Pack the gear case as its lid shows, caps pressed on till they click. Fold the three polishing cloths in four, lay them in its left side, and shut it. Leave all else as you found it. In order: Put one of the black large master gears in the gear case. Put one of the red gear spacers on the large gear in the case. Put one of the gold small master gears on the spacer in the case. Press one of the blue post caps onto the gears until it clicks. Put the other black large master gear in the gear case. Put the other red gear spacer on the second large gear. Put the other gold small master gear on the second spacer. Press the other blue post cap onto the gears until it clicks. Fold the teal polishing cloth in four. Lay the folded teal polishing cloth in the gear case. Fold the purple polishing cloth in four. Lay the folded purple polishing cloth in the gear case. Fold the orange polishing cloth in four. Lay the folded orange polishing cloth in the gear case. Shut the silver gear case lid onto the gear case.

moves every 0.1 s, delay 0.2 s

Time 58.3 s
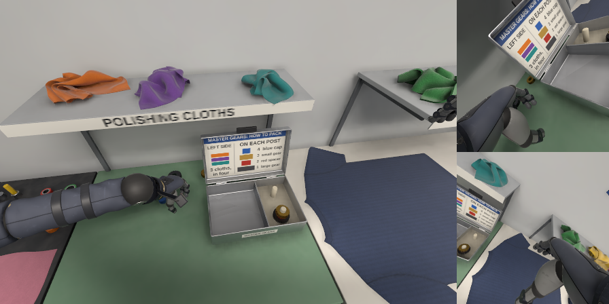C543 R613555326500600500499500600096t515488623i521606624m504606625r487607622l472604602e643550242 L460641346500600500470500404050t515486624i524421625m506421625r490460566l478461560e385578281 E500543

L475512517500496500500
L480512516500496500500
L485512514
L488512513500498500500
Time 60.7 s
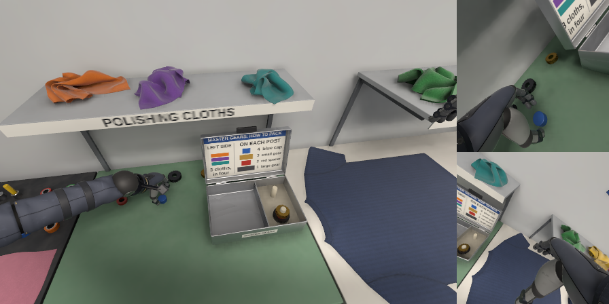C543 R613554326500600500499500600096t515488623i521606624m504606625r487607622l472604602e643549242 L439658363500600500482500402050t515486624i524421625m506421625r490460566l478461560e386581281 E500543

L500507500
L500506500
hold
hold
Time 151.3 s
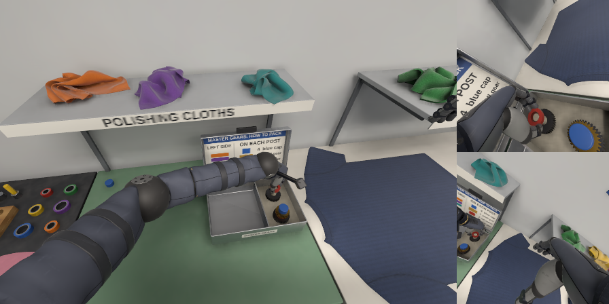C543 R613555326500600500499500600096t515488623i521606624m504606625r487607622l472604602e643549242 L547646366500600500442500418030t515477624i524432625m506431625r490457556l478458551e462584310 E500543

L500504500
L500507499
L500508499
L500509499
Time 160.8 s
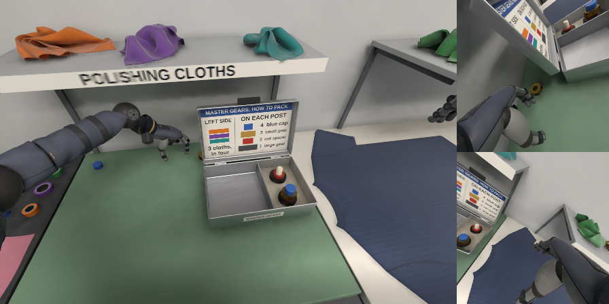C543 R612555326500600500499500600096t515488623i521606624m504606625r487607622l472604602e643549242 L455623384500600500419500441059t515490625i524416626m507416625r490460566l479461559e402567302 E500543

L525504515501503500500
L527505514501503500500e531499514
L525505511500502500500
L522503508501502500500
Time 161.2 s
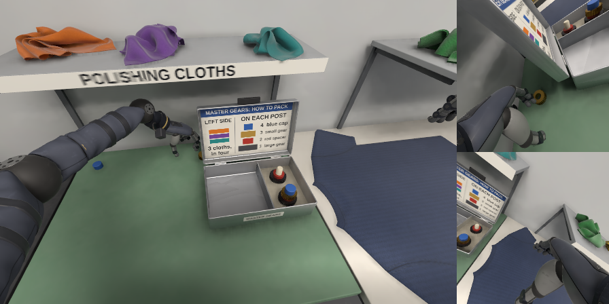C543 R612555326500600500499500600096t515488623i521606624m504606625r487607622l472604602e643549242 L463625391500600500415500447059t515490625i524416626m507416625r490460566l479461559e415569309 E500543

L519504505
L516505504
L513504503500500500500
L510503502
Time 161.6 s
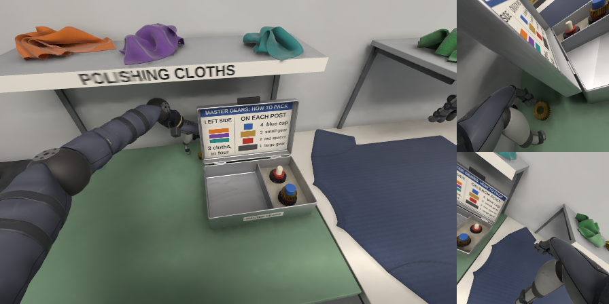C543 R612554326500600500499500600096t515488623i521606624m504606625r487607622l472604602e643548241 L474627396500600500413500451059t515490625i524416626m507416625r490460566l479461559e426569313 E500543

L505502501
L501500500
hold
hold
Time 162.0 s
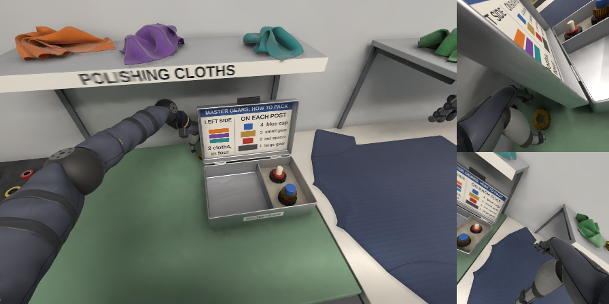C543 R612554326500600500499500600096t515488623i521606624m504606625r487607622l472604602e643548241 L479629397500600500413500451059t515490625i524416626m507416625r490460566l479461559e431569314 E500543

hold
hold
L500505500
L500509500
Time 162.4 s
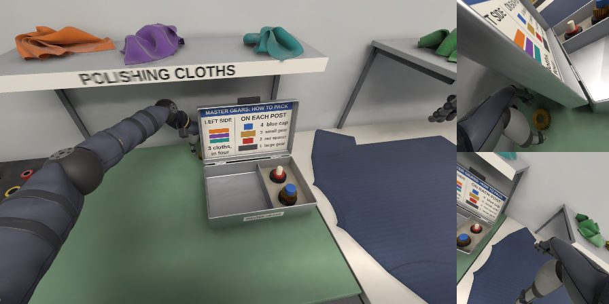C543 R612554326500600500499500600096t515488623i521606624m504606625r487607622l472604602e643548241 L479629397500600500413500451059t515490625i524416626m507416625r490460566l479461559e431569314 E500543

L500511499
L500510499
L500509499
L500507500
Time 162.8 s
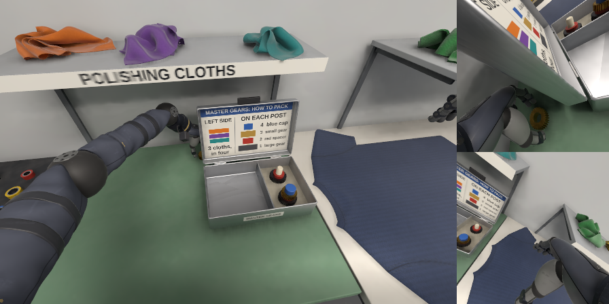C543 R612554326500600500499500600096t515488623i521606624m504606625r487607622l472604602e643548241 L479632397500600500413500451059t515490625i524416626m507416625r490460566l479461559e432571314 E500543

hold
hold
hold
Lt500495500i500504500m500505500
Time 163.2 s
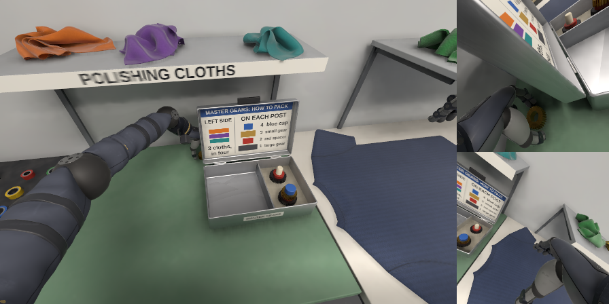C543 R612554326500600500499500600096t515488623i521606624m504606625r487607622l472604602e643548241 L479635397500600500413500451059t515490625i524416626m507416625r490460566l479461559e433572313 E500543

hold
Lt500495500i500504500m500505500
Lt500496500i500505500m500505500
Lt500496500i500505500m500505500
Lt500496500i500505500m500505500
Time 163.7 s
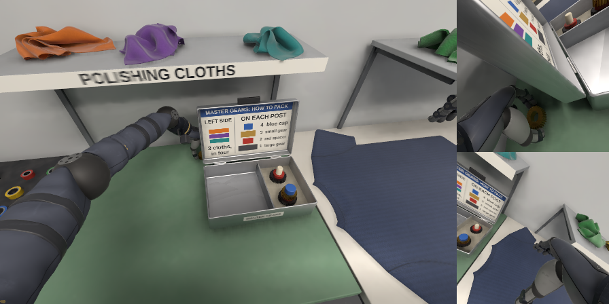C543 R612554326500600500499500600096t515488623i521606624m504606625r487607622l472604602e643548241 L479635397500600500413500451049t515485625i524420626m507421625r490460566l479461559e433572313 E500543

Lt500501500i500506500m500505500
Li500506500m499500500
Lt500497499i500502499m500501499
Lt501489498i500502499m500503499r500500499l500500499
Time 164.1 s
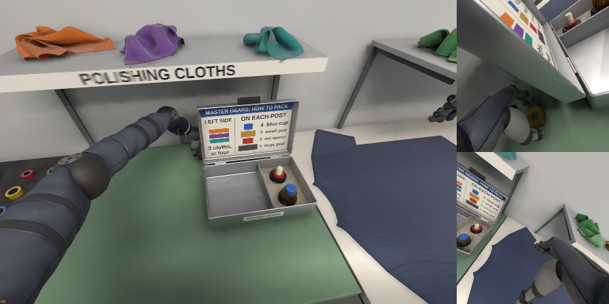C543 R612554326500600500499500600096t515488623i521606624m504606625r487607622l472604602e643548241 L479635397500600500413500451043t515483625i524426626m507426626r490460566l479461559e433572314 E500543

Lt501482497i499505499m500507498r500500497l501500497
Lt501480497i499508499m499509498
Lt501482497r500500497l501499497
Li499509498r500500497l501499497
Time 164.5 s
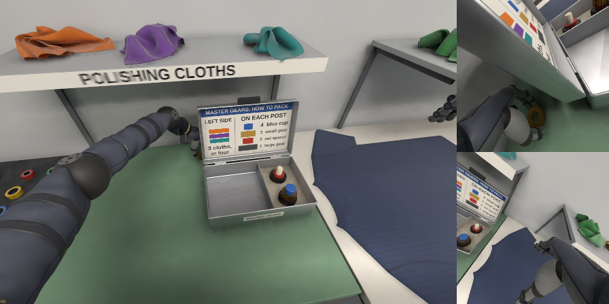C543 R612554326500600500499500600096t515488623i521606624m504606625r487607622l472604602e643548241 L479635397500600500413500451040t515481624i524427626m506426625r490460564l479461558e433572313 E500543

hold
Lr500500497l500500498
hold
L498496500r500499497l500500498
L495490499
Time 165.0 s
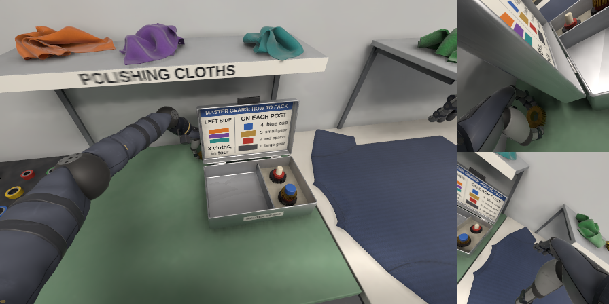C543 R612554326500600500499500600096t515488623i521606624m504606625r487607622l472604602e643548241 L479635397500600500413500451039t515481624i524427625m506426625r490460560l479460554e433573313 E500543

L490485498500499500500
L485484497r500499499l500499499
L478485494500498500500
L470487489500497500500e463490491
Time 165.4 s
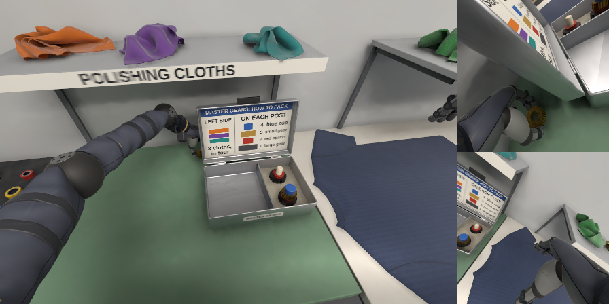C543 R612554326500600500499500600096t515488623i521606624m504606625r487607622l472604602e643548241 L476632396500600500413500450039t515481624i524427625m506426625r490459558l479460552e429571313 E500543

L463489484500497500500t500482496r499499499l500499499e457491486
L460490479499497500500
L465490476499495500500
L474488473500492500500
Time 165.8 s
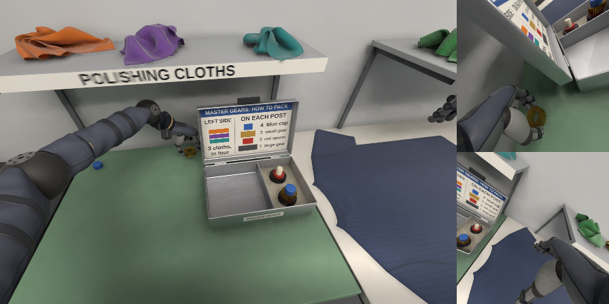C543 R612555326500600500499500600096t515488623i521606624m504606625r487607622l472604602e643549241 L464626392499600500415500447039t515481624i524427625m506426625r490458557l478459551e414568308 E500543

L482487467500491500500
L487486459500490499500
L492487455499489499500e463485466
L497488454499488500500m501510497r500499499
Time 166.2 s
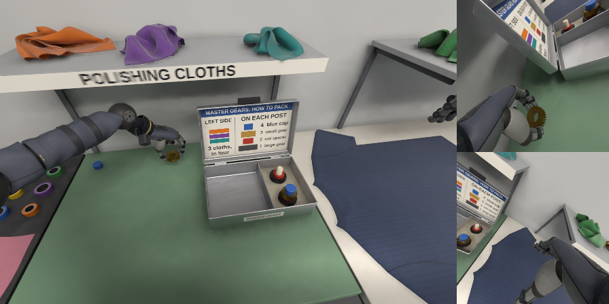C543 R612555326500600500499500600096t515488623i521606624m504606625r487607622l472604602e644549241 L453622382499600500420500440039t514481624i524427625m506426625r490458556l478458551e395565297 E500543

L506487457499490500500
L516488459499492500500
L525488463499493500500
L532490468499494500500
